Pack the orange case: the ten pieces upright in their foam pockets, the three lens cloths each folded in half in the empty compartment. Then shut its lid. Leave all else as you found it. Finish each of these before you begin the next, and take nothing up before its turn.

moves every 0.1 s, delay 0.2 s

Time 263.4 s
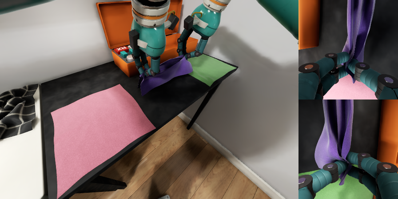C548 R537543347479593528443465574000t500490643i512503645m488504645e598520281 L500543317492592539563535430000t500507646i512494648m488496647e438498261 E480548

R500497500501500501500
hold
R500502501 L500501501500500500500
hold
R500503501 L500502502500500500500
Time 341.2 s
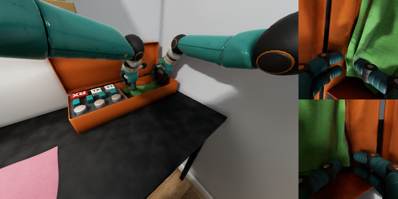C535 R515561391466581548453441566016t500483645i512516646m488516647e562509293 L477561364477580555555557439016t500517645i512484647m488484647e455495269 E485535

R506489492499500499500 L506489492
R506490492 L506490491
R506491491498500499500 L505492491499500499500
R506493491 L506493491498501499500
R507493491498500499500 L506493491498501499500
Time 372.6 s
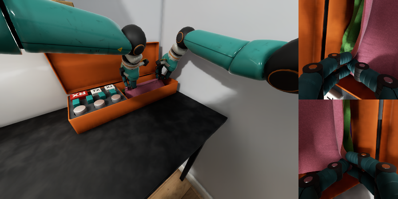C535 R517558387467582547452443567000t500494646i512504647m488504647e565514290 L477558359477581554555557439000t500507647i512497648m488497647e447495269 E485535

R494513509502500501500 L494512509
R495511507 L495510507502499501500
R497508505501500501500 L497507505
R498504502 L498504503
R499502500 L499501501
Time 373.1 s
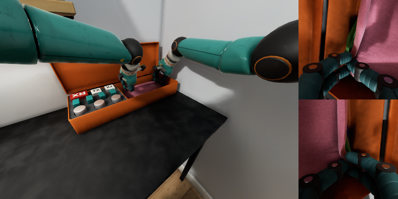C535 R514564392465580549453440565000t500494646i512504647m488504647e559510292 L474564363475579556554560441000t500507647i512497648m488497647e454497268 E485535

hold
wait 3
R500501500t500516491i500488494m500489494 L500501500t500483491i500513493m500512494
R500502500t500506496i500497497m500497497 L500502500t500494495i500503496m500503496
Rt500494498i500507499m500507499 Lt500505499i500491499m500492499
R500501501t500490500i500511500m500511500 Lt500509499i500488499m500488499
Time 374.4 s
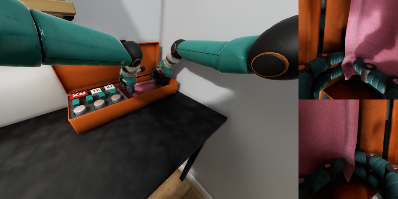C535 R514565392465580549453440565015t500483646i512516647m488516647e558510292 L474565363475579556554560441015t500517645i512484646m488485646e454498268 E485535

hold
R500497500m500499500 L500498500
R500493500 L500494500
R500490500 L500490500
R500488499499500500500 L500488499
R501487497 L502488498499501499500
R503487496499500499500 L503488496
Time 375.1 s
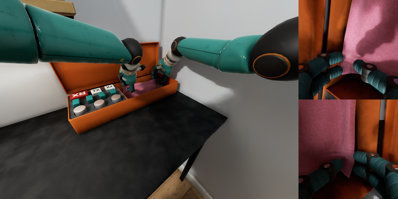C535 R514562392465580549453440565015t500484645i512516647m488515647e560510292 L474562363475579556554560441014t500516645i512484646m488485646e452496268 E485535

R505488494 L504488494498500499500e490491503
R506488492499500499500 L505489492e491491503
R507490491498500499500 L506490491499500499500
R507491491498500499500 L507491491499501499500
R506493491498500499500 L506493491498500499500
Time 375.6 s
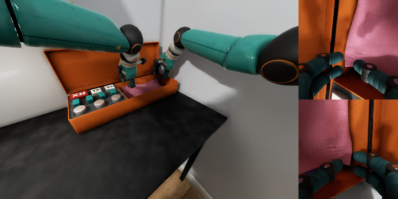C535 R516555388466581547453442566015t500484645i512516647m488515647e565513291 L476555360477580555555558439014t500516645i512484646m488484646e446492269 E485535

R506494491498500499500 L506494491497500499500
R507494491498500499500 L507495491
R507495490498500498500 L507495490498501499500
R507496490498500498500 L508496489498501498500
R508496489498500499500 L508496489498500498500
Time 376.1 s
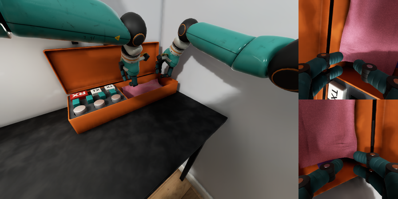C535 R520551383468584545452445568015t500484645i512516647m488515647e570515289 L480552355479582553555555437014t500516645i512484646m488484646e443491270 E485535

R509496488498500499500 L508498488497500498500
R509498489497500498500 L508498488
R506498491 L507499491498500499500
R504499493 L505500493
R503500496
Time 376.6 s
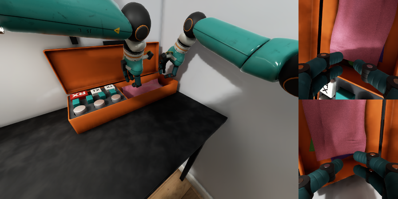C535 R524550377471586541450449570015t500484645i512516647m488515647e575517287 L485550349482585550557550435014t500516645i512484646m488484646e441490270 E485535

hold
hold
hold
hold
hold
R503498496 L504499495499500499500
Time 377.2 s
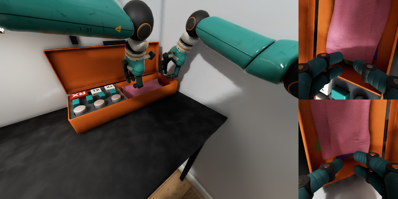C535 R525550376471586541450450571015t500484645i512516647m488515647e576518287 L485550347482585549557550434014t500516645i512484646m488484646e441490270 E485535

R506496490 L508498489
R509494485501500501500 L512498482499500499500
R511492481502500502500 L516498477498501499500e499505498
R512491479502500502500 L517498476498501499500
R512491479502500501500 L517497476498500499500
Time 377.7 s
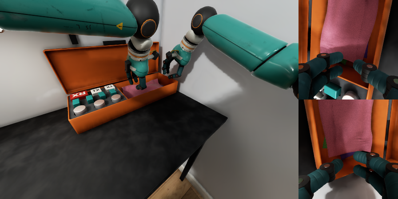C535 R529547370470585543451448570015t500484645i512516647m488515647e582522283 L491549340484587547557547433014t500516645i512484646m488484646e440491269 E485535

R512492479502499501500 L517498476497500499500
R512492480502499502500 L517498477
R510493484 L514498481498500499500
R506495489501500501500 L509498487
R503498494 L504499493
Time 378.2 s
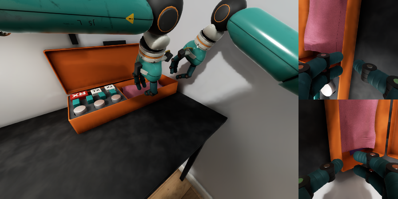C535 R535542359467583546452444567015t500484645i512516647m488515647e591527275 L500547328486589544558544431014t500516645i512484646m488484646e441492269 E485535

L501500498
hold
hold
B499500501
B497499509
B492497524
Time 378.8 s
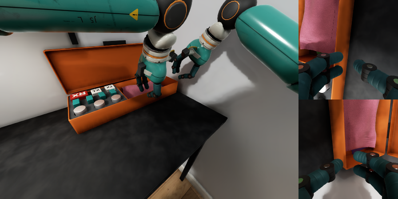C535 R536542357467582546452443567015t500484645i512516647m488515647e592528273 L501547326486589544558543431014t500516645i512484646m488484646e442492269 E485535

B487494541
B483492554
B480491563
B479491566
B480491564
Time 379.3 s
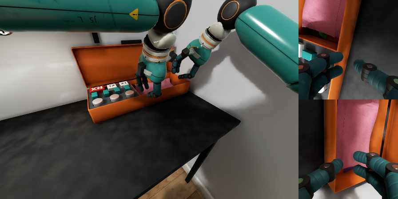C535 R536542357467582546452443567015t500484645i512516647m488515647e592528274 L501547326486589544558543431014t500516645i512484646m488484646e442492269 E485535

B482492556
B486493545
B491495530
B496498513
hold
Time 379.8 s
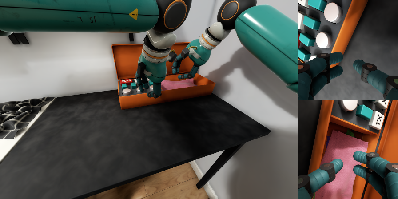C535 R536542357467582546452443567015t500484645i512516647m488515647e592528274 L501547326486589544558543431014t500516645i512484646m488484646e441492269 E485535

hold
hold
hold
R500495500501502500500t500497500i500503500m500504500 L495500494499501500500t500505500i500496500m500496500
R499490500501505501500t500494500i500505500m500506500 L489501487497503500500t500506500i500494500m500494500
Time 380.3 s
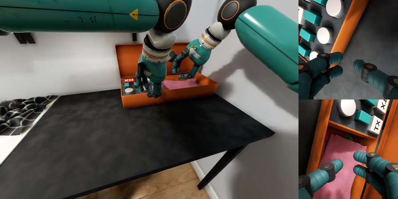C535 R536542357467582546452443567015t500484645i512516647m488515647e592528274 L501547326486589544558543431014t500516645i512484646m488484646e442492269 E485535

R498485500502507501500i500505500m500506500 L483502479496504499500
R498482501503509501500 L479502474495505499500
R497480502503509501500 L476502473494505500500
R497480503503509501500 L476502473494505500500
R497482504503510501500 L476502474494505499500
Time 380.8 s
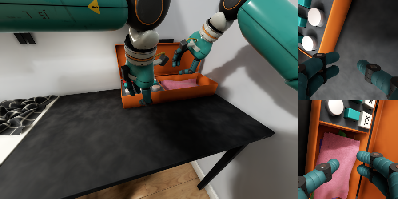C535 R535533358472579554462439570026t500478645i512521647m488521647e590527275 L491548314490592538553538424026t500522645i512479646m488479646e428493266 E485535

R497482505503510501500 L475502475493505499500e470503486
R497481506503510501500 L474502475493506500500e471503485
R497482506503509501500 L474502476494506500500
R496483507503507501500 L474502477494505500500
R496482508503505501500 L474502477495505500500
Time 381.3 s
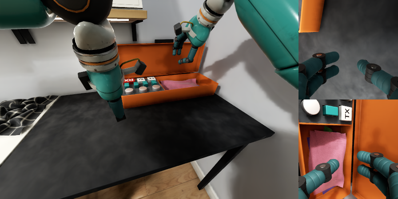C535 R534523361481575563477434572026t500478645i512521647m488521647e585525279 L477549300494596529544528415026t500522645i512478646m488479646e411494258 E485535

R495483511502502501500 L473503477495505500500
R494483515502501501500 L473503477495505500500
R494483518503500501500 L472502479495506501500
R494484520 L471503479495506501500
R493485523502500500500 L471503479495505501500
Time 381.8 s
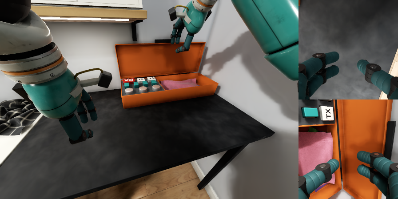C535 R531513368482572567482431570026t500478645i512521647m488521647e580519285 L462550287496598521534521408026t500522645i512478646m488479646e396491247 E485535

R492485523503500500500 L472502481495505501500
R493488519 L477502485496505500500
R495491515501500501500 L483502489498503500500
R498495508 L491501494
R500499502 L498500499499500500500
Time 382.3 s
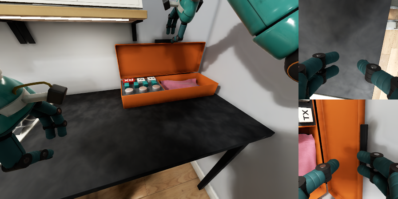C535 R527506379482570569482429568026t500478645i512521647m488521647e575511291 L449552278497599514526514404026t500522645i512478646m488479646e385487236 E485535

L501500500
hold
E498497
E490481
E477455
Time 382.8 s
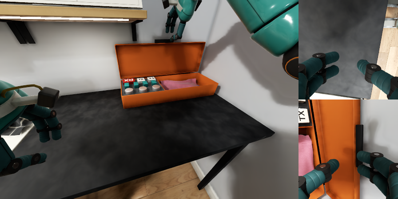C535 R527506379481570569482428567026t500478645i512521647m488521647e575511292 L448552277497599513526514404026t500522645i512478646m488479646e385487235 E485535

E466432
E463426
E472443
hold
hold
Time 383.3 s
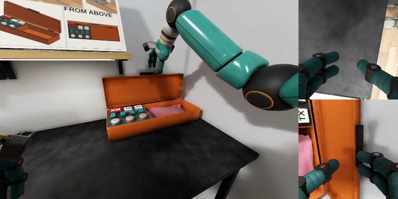C517 R503513381471570566472428564026t500478645i512521647m488521647e564518302 L441559268495599513540514409026t500522645i512478646m488479646e385494217 E476518

hold
hold
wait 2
R498500503t500502500i500497500m500498500
R496500506498500499500t500505500i500494500m500495500
R494501508497500498500
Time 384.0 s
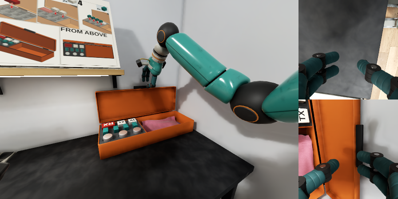C515 R500514381470570565471428563026t500478645i512521647m488521647e562519303 L440560267494599512542514410026t500522645i512478646m488479646e385496214 E475515

R492501510496500498500t500505500m500495500
R492502512496500498500t500504499i500496499m500497499
R493502512496500498500t500502500i500499500m500498500
R494504512496500498500
R495505511497500498500
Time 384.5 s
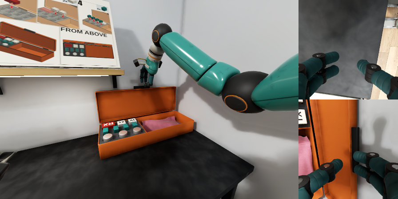C515 R497515387472575560468434568014t500484645i512514647m488515646e556512306 L440560267494599512542514410026t500522645i512478646m488479646e385496214 E475515

R496505509498500499500
R497504506498500499500
R499502503
R499500501
hold
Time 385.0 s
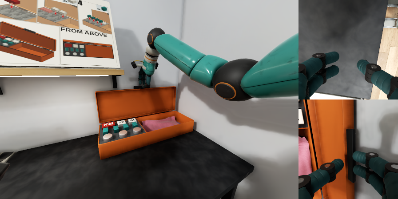C515 R494517391474579556466438571013t500484645i512515647m488515647e552507308 L440560267494599512542514410026t500522645i512478646m488479646e385496214 E475515

R500500500
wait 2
R500501501
R499502502
R499503502
R499504502
R500505501
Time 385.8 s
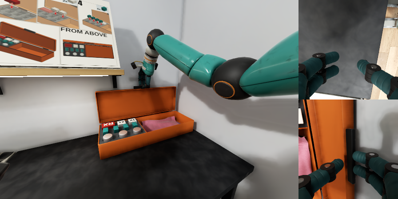C515 R494518392474579556467438571013t500484645i512515647m488515647e552507308 L440560267494599512542514410026t500522645i512478646m488479646e385496214 E475515

R500505501
R500505500
R500506500499500500500
Ri500499499
Ri500498499
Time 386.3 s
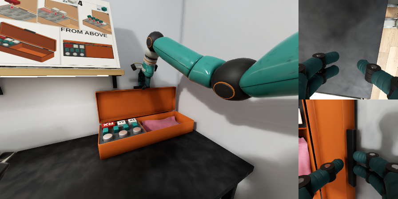C515 R494519392474578557467438571014t500484645i512516647m488516647e552508307 L440560267494599512542514410026t500522645i512478646m488479646e385496214 E475515

Rm500498500
hold
Ri500497499
R501503498
R502503496i500496499
R503503496m500497499
R503503495
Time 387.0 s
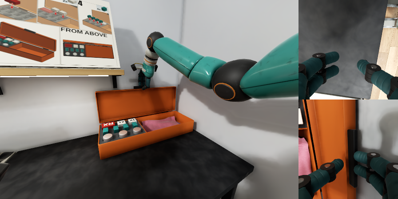C515 R494519392474578556467438571015t500484645i512517647m488516647e552508307 L440560267494599512542514410026t500522645i512478646m488479646e385496214 E475515

R503503495i500495499m500496499
R503503495
R503503495i500495499
R503503496
R503504496
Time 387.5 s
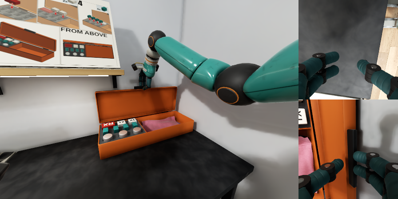C515 R495519389474578556467438571013t500484645i512515647m488515646e554510307 L440560267494599512542514410026t500522645i512478646m488479646e385496214 E475515

R503504495i500496499
R503504495
R503504496
Rm500498500
hold
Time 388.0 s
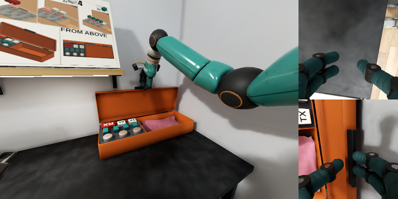C515 R496519387474578556467438571013t500484645i512514647m488514646e555512306 L440560267494599512542514410026t500522645i512478646m488479646e385496214 E475515

R501504500
hold
R501504499
R502504497500500500500m500499500
R503505494502500501500
R504505493502500501500
R504505493502500501500
R504505494502500501500
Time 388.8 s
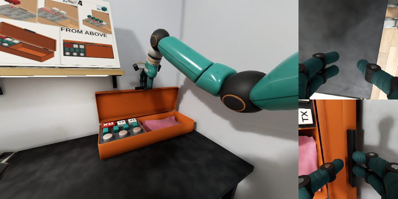C515 R497519385473576558468435569013t500484645i512514647m488514646e558516305 L440560267494599512542514410026t500522645i512478646m488479646e385496214 E475515

R504505494502500501500i500497499
R504505493502500501500m500500501
R504505493503501502500
R504504494503501502500
R504504494502500501500m500501500
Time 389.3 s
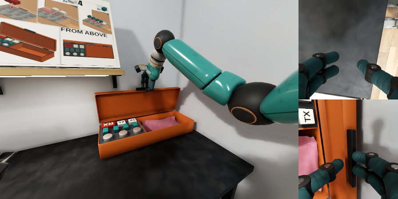C515 R499520381471572563469431566012t500484645i512514647m488514647e562522302 L440560267494599512542514410026t500522645i512478646m488479646e385496214 E475515

R504505494502500501500i500498499
R504504494502500501500
R503503496
R502502499501500500500i500498500m500501500
hold
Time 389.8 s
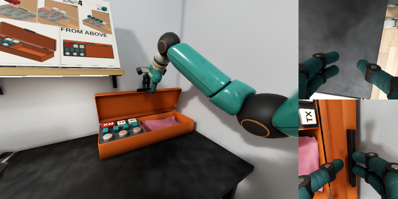C515 R501521377469568566472427562012t500484645i512514646m488514646e565526299 L440560267494599512542514410026t500522645i512478646m488479646e385496214 E475515

Ri500499500m500501500
R500502501500500500500
R501501500504500502500
R501500498508500504500
R501499498508500504500
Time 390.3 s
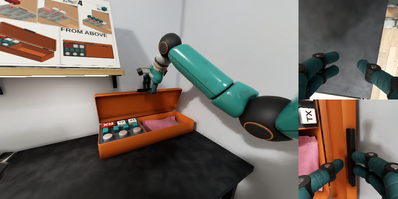C515 R501522377468566568472425560013t500484645i512513646m488515646e567527298 L440560267494599513542514410026t500522645i512478646m488479646e385496214 E475515

R500498500506500503500i500501500
R498498503502500501500
R497499504498500499500
R497499505495500498500
R498500505494500497500
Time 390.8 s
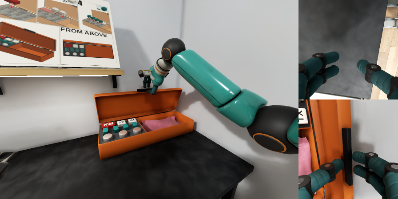C515 R501520378466559573475420554013t500484645i512514646m488515646e568530296 L440560267494599512542514410026t500522645i512478646m488479646e385496214 E475515

R499499503
hold
R500501500
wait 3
R499500501495500498500
R499500503491500496500
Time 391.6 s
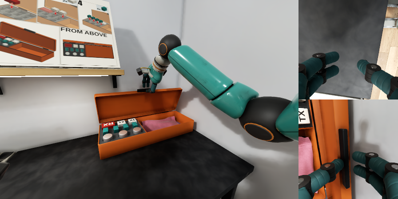C515 R500520379468564570473423558013t500484645i512514646m488515646e566527298 L440560267494599512542514410026t500522645i512478646m488479646e385496214 E475515

R498499504489500495500
R498501503488500494500
R498501503488500494500
R499501502487499494500
R499501502487500494500
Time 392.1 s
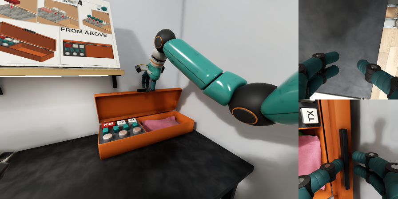C515 R499521380474578557467437571013t500484645i512514646m488515646e559516304 L440560267494599512542514410026t500522645i512478646m488479646e385496214 E475515

R499501501489500494500
R501503497493500496500
R504504493497500499500
R506505489500500501500 L500500500
R507505487503500502500
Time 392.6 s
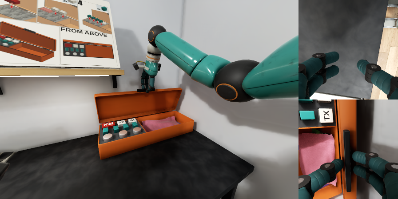C515 R500522380481589541462455581013t500484645i512514646m488515646e554509307 L440560267494599512542514410026t500522645i512478646m488479646e385496214 E475515

R507506486505500502500
R507506486505500502500
R507507486505500502500
R506508486505500502500
R506509487504500502500
